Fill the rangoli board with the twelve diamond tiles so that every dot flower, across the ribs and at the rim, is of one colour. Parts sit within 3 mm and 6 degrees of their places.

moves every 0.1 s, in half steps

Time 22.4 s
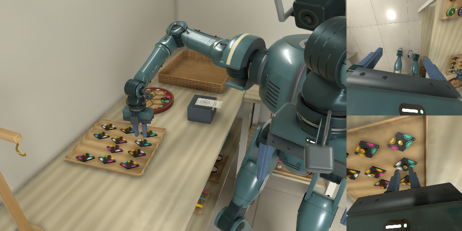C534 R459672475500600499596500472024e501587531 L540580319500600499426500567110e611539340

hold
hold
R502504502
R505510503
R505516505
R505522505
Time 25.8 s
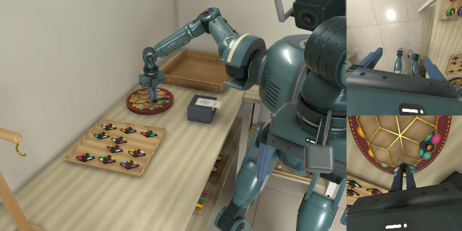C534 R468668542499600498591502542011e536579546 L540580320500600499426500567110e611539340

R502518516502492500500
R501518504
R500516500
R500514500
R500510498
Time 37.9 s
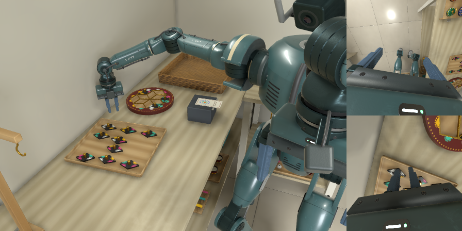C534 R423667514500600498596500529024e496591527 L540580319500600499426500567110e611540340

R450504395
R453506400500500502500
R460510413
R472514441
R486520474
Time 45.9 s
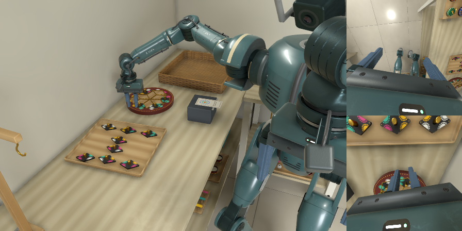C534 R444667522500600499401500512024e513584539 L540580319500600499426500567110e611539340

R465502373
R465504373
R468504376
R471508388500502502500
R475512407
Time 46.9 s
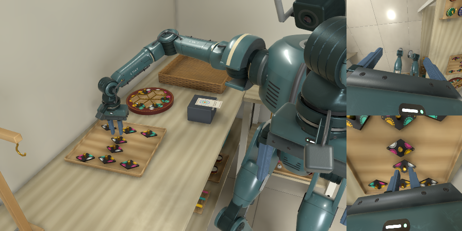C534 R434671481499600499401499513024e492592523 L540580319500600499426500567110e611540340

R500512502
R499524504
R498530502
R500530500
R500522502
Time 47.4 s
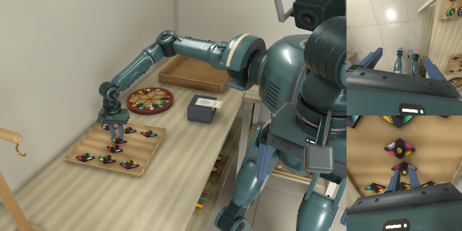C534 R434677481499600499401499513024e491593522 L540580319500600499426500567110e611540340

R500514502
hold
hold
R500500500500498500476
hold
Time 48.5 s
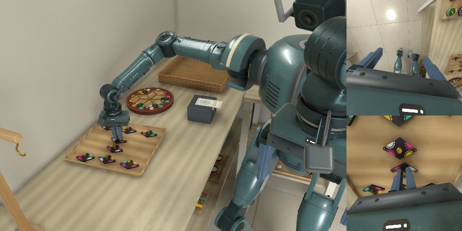C534 R434678482499600499401499512011e491593522 L540580319500600499426500567110e611540340

R504456538500474500500
R508452574500454498500e538480541
R511460604500436498500e551480546
R513470622500424500500e555480545
R517480629500416500500e550482538
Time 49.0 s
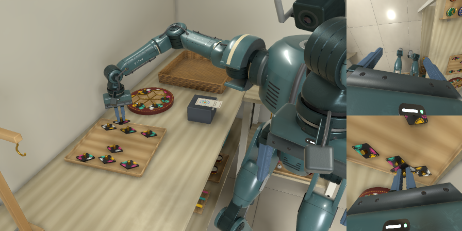C534 R436667503499600498406499465011e502587532 L540580319500600499426500567110e611540340

R517488629502414500500e542488530
R517496629502416500500
R515498630500416500500
R515498630500414500500
R517500629502414500500
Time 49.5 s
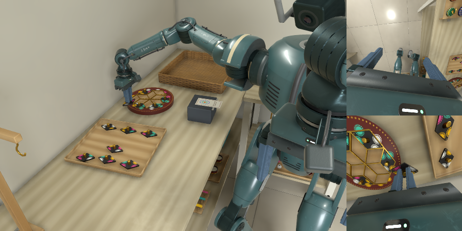C534 R440666539499600498459498409011e511585538 L540580319500600499426500567110e611540340

R516504617502422500500e503522505
R513510602500432500500
R508514572500452500500
R503516540502472500500
R502516516502486500500
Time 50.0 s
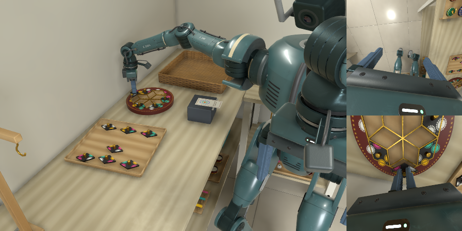C534 R442669563499600498511498401011e510591537 L540580319500600499426500567110e611539340

R501518504
R500516500
R500514498
R500510498
R500508500
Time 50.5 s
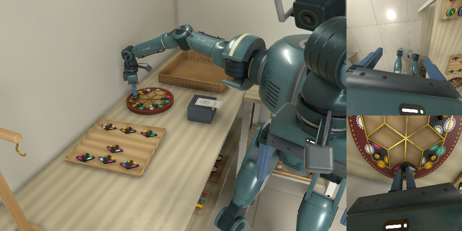C534 R442673563499600499513499401011e508592537 L540580319500600499426500567110e611539340

R500506502
R500504500
hold
hold
hold
R498504498
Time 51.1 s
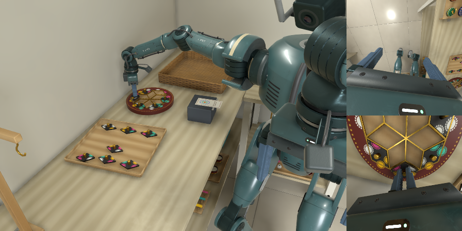C534 R442674563499600499512499401011e508593536 L540580319500600499426500567110e611539340

R497508497500498500500
R497508497
R500508498
R500510500
R500512500
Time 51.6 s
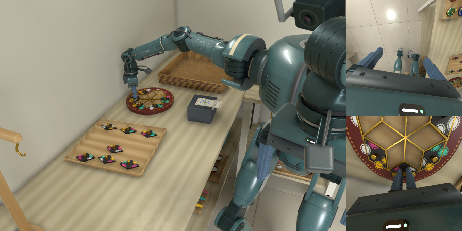C534 R442677562499600499513499401011e507594536 L540580319500600499426500567110e611539340

hold
R500502500
hold
hold
R500502500500500500514
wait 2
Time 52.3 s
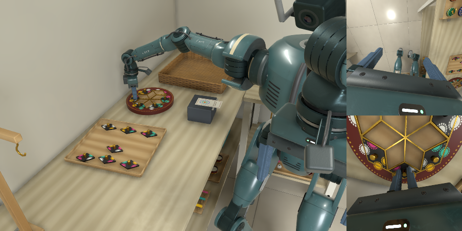C534 R442678562499600499513499401019e506594535 L540580319500600499426500567110e611539340

hold
R500492500
R500478500
R494466483500504500500
R484462454500510500500
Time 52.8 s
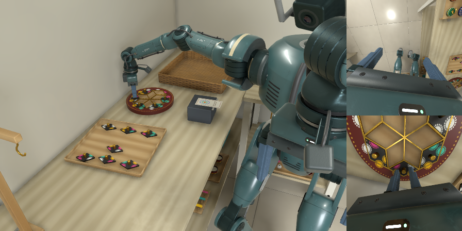C534 R442673561499600499512499401025e508592536 L540580320500600499426500567110e611539340

R470466423500516500500
R463476402500520500500e493492495
R458486388500520500500
R455494383500522500500
R457500383500524500500
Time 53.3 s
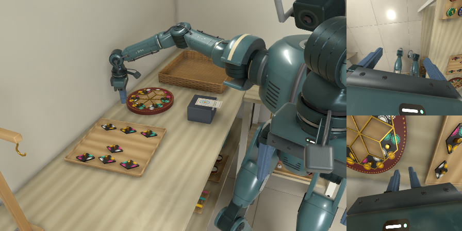C534 R432667534499600499495499400025e504589534 L540580319500600499426500567110e611540340

R457502383498524500500
R458502385498522500500
R458504386500522500500
R458504385500524500500
R458502385500524500500
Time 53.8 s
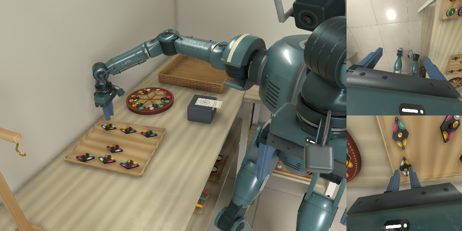C534 R421667502500600499473499404025e491593522 L540580319500600499426500567110e611540340

R458502385500522500500
R458502386500522502500
R458502385500522502500e453512418
R458504385500522500500e453508402
R460504394498522500500e462512402
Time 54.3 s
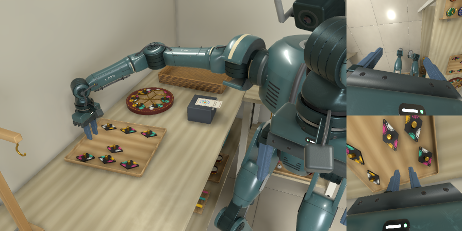C534 R409668470499600499453499412025e477597500 L540580320500600499426500567110e611540340

R470512410500518500500
R478516437500512502500
R489522470500506502500
R497518495
hold
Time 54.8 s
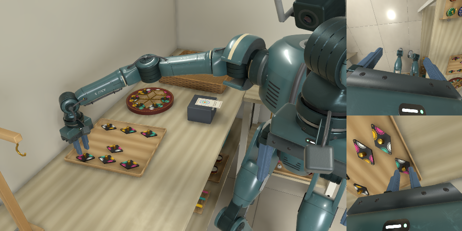C534 R404672456499600499444499417025e473601484 L540580319500600499426500567110e611539340

R500502500
hold
hold
R500510502
R501522504
R500528502
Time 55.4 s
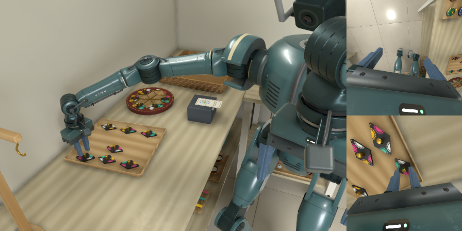C534 R404674456499600499444499417025e473602484 L540580319500600499426500567110e611539340

R500526500
R500520500
R500512500
hold
hold
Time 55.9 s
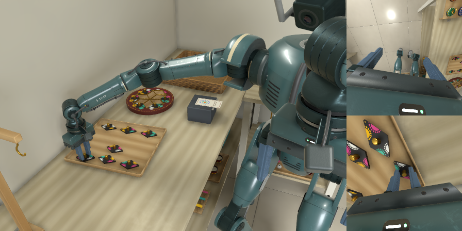C534 R404679456499600499444498417025e473605482 L540580319500600499426500567110e611539340

R500500500500500500476
hold
hold
hold
hold
hold
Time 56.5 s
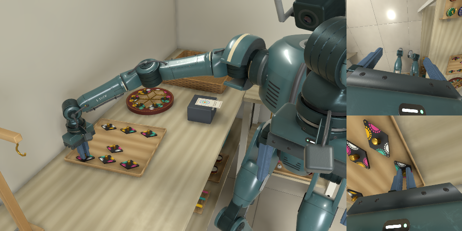C534 R404679456499600499444498417011e473605482 L540580319500600499426500567110e611539340

R500486502
R504470509500494500500
R518458535500478500500
R536452562500462500500
R551458589500446498500
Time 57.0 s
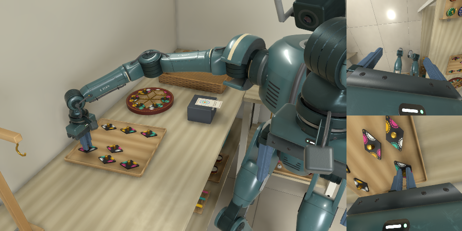C534 R409671464498600499458499409011e476599496 L540580319500600500426500567110e611539340

R560470603500436498500
R563482609500432498500
R564490611500430498500
R564494611500430498500
R564496611500432500500e573478578
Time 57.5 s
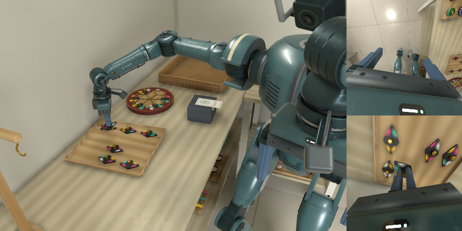C534 R426666494499600498521499402011e493592524 L540580319500600500426500567110e611539340

R564498611500432500500e575484567
R564500611502430498500e572484556
R564498613502428498500e575484549
R566498612500430498500e573488543
R566498612500430500500e574486537
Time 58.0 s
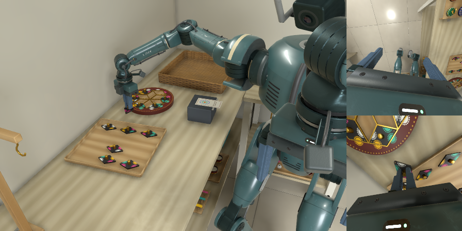C534 R443666525499600498576500435011e514587540 L540580319500600500426500567110e611540340

R564498613500430500500e568490530
R564498613502430498500e567498524
R566498610502430498500e564506520
R566500610500430500500
R566502610500430500500
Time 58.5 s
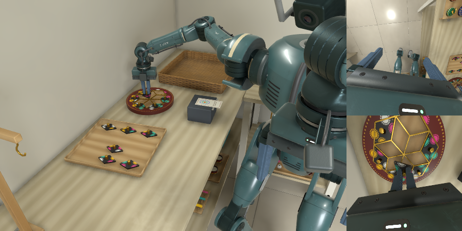C534 R461666556499600498600501496011e532587546 L540580319500600499426500567110e611539340

R559506599500436500500
R550510587502444498500
R534514560502460498500
R520516534500476500500e509522502
R509518514500488500500e504518501
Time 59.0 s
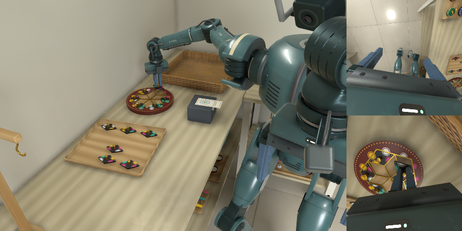C534 R472669576499600498592501539011e538591547 L540580319500600499426500567110e611539340

R503518503
R498516500
R500514500
R500510500
R500508500
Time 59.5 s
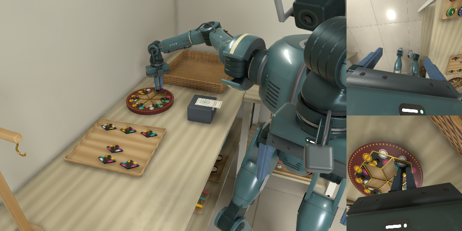C534 R472673576499600498591501540011e538593547 L540580319500600499426500567110e611539340

R500506498
R500504498
R500502500
hold
hold
hold
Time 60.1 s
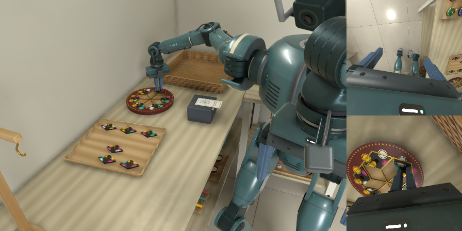C534 R472675576499600498591501540011e537594547 L540580319500600499426500567110e611539340

R498506500
R498512502
R500514502
R500512500
R500508500
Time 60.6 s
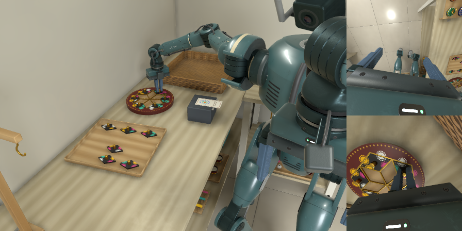C534 R472677576499600498592501540011e536595547 L540580319500600499426500567110e611539340

hold
R500500500
hold
R500500500500500500513
hold
hold
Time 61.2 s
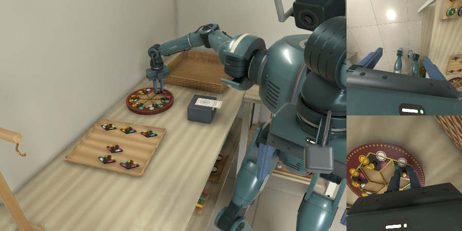C534 R472678576499600498591501540024e536595547 L540580319500600499426500567110e611539340

hold
R500496500
R500484500
R499470494
R492462463
R486460429e519468502
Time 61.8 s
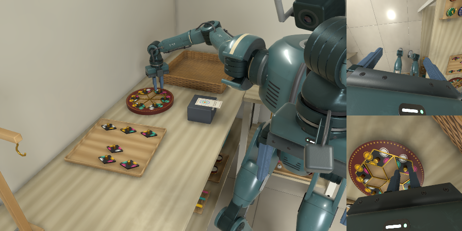C534 R472672573499600498591501540024e538591547 L540580320500600499426500567110e611539340

R480468400e515474501
R476482384
R474492377
R476498374500500502500
R476502376e470494494
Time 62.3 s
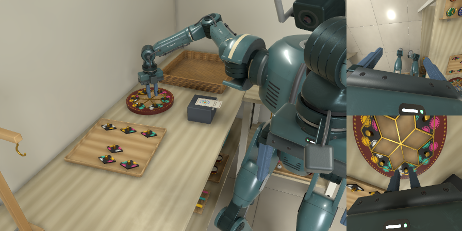C534 R466667542499600499591501540024e537584547 L540580319500600499426500567110e611540340

R476502374e459506493
R474502375e448506489
R474502375e437508483
R476502376e432512479
R476502374e426510472
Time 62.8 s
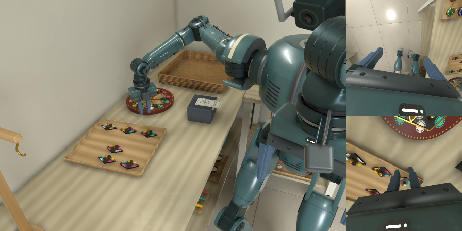C534 R460667507499600499591501540024e522586543 L540580319500600499426500567110e611539340

R476502374e423514466
R477502372e421520460
R476502374
R476502374498502500500
R476504374
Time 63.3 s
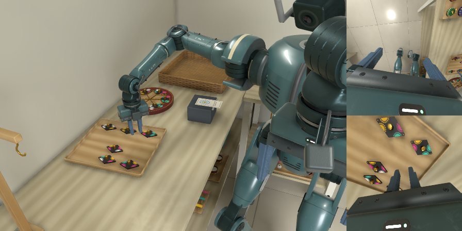C534 R454667473499600499592501540024e499591530 L540580319500600499426500567110e611540340

R476504376
R479508390
R484510409
R490516447
R496520480
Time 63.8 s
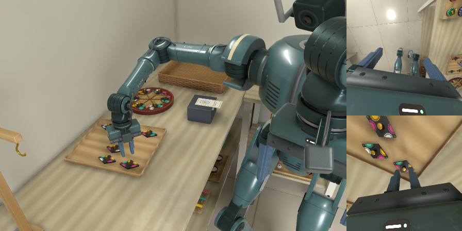C534 R449670446500600499592501540024e484595512 L540580319500600499426500567110e611540340

R500516498
hold
hold
hold
R502510500
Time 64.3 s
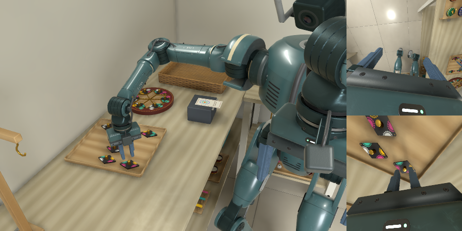C534 R449672446499600498592501540024e483596511 L540580319500600499426500567110e611540340

R502522498
R502528498
R502528500
R500520500
R500512500
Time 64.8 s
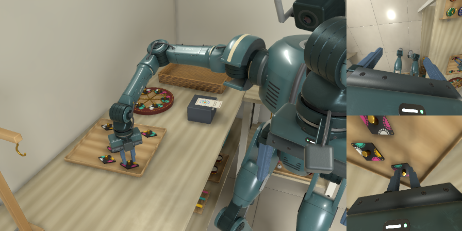C534 R450678446500600498592501540024e482597510 L540580319500600499426500567110e611540340

hold
hold
R500500500500500502476
hold
hold
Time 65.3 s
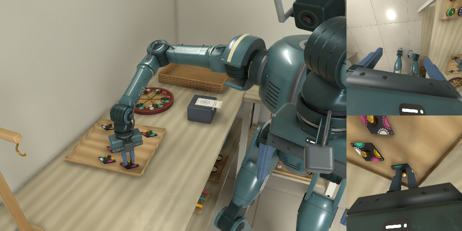C534 R450679446499600499592502540012e482597510 L540580319500600499426500567110e611540340

R500500500
hold
hold
R500484502
R500468510500502498500
R505456540500514498500
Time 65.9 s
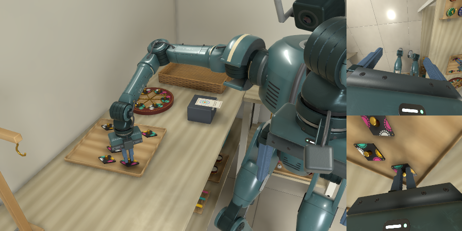C534 R450675447499600499592501539011e483597511 L540580319500600499426500567110e611540340

R509454576500528500500
R512460606500536500500
R513470622500542500500
R517482629500546500500e581482576
R517492631500546498500e585486567
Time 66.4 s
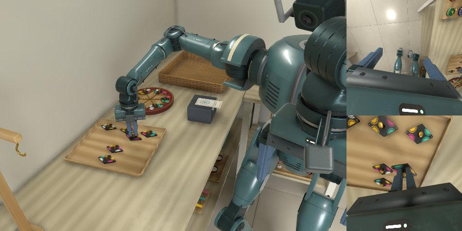C534 R453666475499600498600501505011e501590531 L540580319500600500426500567110e611540340

R515496630500544498500e582486555
R515498632502546500500e578482544
R517498631502546500500e571488535
R515498632502544500500e566492528
R515498632500544500500e563490523
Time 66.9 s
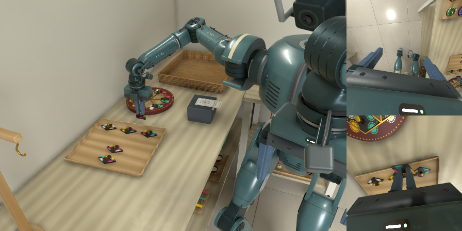C534 R457666511499600499593500462011e522587543 L540580319500600499426500567110e611539340

R515498632500546500500e553494517
R515498630500546500500e540498512
R516498628500544500500e535500509
R517500631502546500500e522502505
R516500628502544500500e513510503
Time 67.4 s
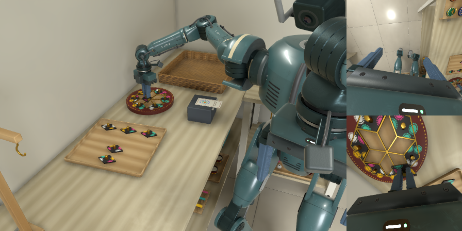C534 R461666547499600498568499427011e532586546 L540580319500600499426500567110e611540340

R515504620500542500500
R513510602500536500500
R510516572502524500500
R505518542502514500500
R500516518
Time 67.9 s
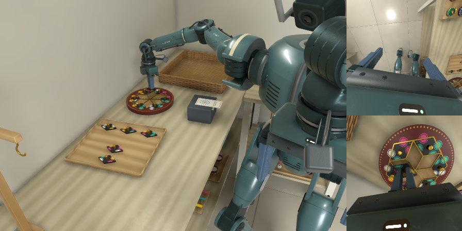C534 R463669571499600498544499410011e530590546 L540580319500600499426500567110e611540340

R499516504
R500516498
R500514498
R500512498
R500508500
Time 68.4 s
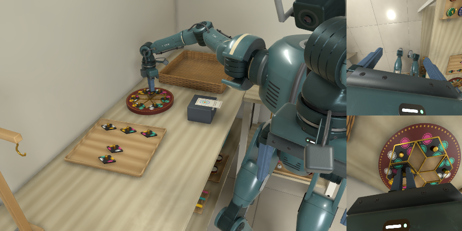C534 R463673572499600499544499410011e529592546 L540580319500600499426500567110e611540340

R500506500
R500504500
hold
hold
R498508500500502500500
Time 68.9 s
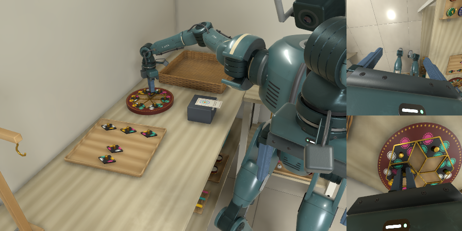C534 R463674572499600498544499410011e529593545 L540580319500600499426500567110e611540340

R498514500
R500516500
R500514500
hold
hold
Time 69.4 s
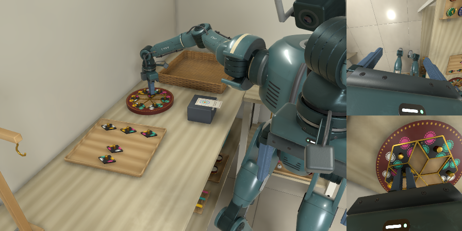C534 R463677572499600498543499410011e528594545 L540580319500600499426500567110e611539340

hold
R500502500500500500514
hold
hold
hold
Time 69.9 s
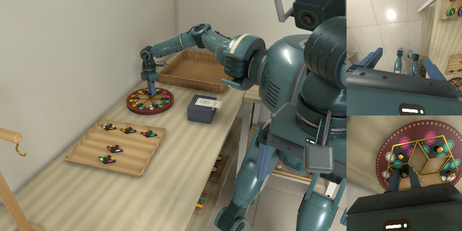C534 R463678572499600498543499410025e528594545 L540580319500600499426500567110e611540340

R500492500
R500480500
R500468484e518484506
R501462459e528476506 Le502502500
R501462430e532468505
